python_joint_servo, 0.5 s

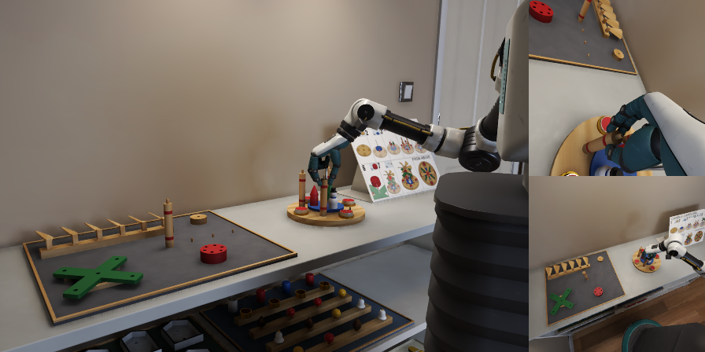R joints 10 49 108 55 -74 -5, 475 -398 946, 0 -1 -100, 94 34 -1, 12, tips 14 34 124, 24 61 126, 7 61 126, -10 40 63, -21 39 57. Torso joints 377. Base. Camera 128 765 1205, 41 -89 -20, -91 -42 0
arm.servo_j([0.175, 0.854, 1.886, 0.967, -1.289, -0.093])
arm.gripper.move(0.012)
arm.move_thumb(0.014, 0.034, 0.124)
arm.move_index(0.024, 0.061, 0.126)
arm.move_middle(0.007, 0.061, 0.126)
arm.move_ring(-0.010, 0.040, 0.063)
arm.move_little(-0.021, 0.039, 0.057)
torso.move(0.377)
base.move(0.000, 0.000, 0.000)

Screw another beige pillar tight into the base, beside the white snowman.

arm.servo_j([0.283, 0.379, 1.900, -0.043, -1.661, 0.686])
arm.gripper.move(0.000)
arm.move_thumb(0.015, 0.042, 0.122)
arm.move_index(0.023, 0.055, 0.124)
arm.move_middle(0.006, 0.054, 0.123)
arm.move_ring(-0.010, 0.040, 0.058)
arm.move_little(-0.021, 0.040, 0.053)
base.move(0.000, 0.000, -0.001)
